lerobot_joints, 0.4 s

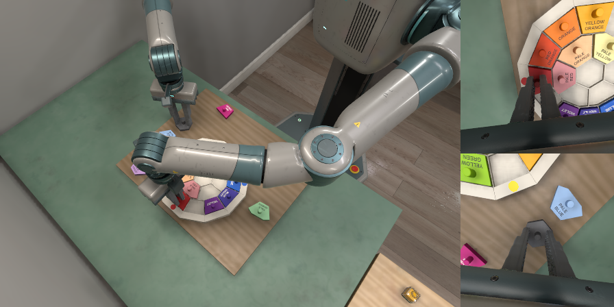R joints 81 40 -88 104 -98 88 22, 594 -199 34, 0 0 -100, 68 -73 0, 30. L joints 82 6 -83 52 79 -90 -30, 757 29 45, 0 1 -100, -97 -24 0, 10. Torso joints 655. Base. Camera 796 368 808, -28 -41 -87, -80 61 -3
{"right_j1.pos": 80.6, "right_j2.pos": 39.7, "right_j3.pos": -88.2, "right_j4.pos": 104.3, "right_j5.pos": -98.2, "right_j6.pos": 87.6, "right_j7.pos": 21.5, "right_grip.pos": 23, "left_j1.pos": 81.7, "left_j2.pos": 5.6, "left_j3.pos": -82.6, "left_j4.pos": 52.3, "left_j5.pos": 79.2, "left_j6.pos": -90.3, "left_j7.pos": -30.0, "left_grip.pos": 8, "t1.pos": 655.4, "forward.pos": 0.0, "left.pos": 0.0, "turn_left.pos": 0.0}

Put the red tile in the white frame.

{"right_j1.pos": 80.5, "right_j2.pos": 39.8, "right_j3.pos": -88.2, "right_j4.pos": 104.3, "right_j5.pos": -98.4, "right_j6.pos": 87.4, "right_j7.pos": 21.5, "right_grip.pos": 23, "left_j1.pos": 81.3, "left_j2.pos": 5.6, "left_j3.pos": -82.7, "left_j4.pos": 52.3, "left_j5.pos": 78.9, "left_j6.pos": -89.9, "left_j7.pos": -30.1, "left_grip.pos": 0, "t1.pos": 655.4, "forward.pos": 0.1, "left.pos": 0.0, "turn_left.pos": 0.0}
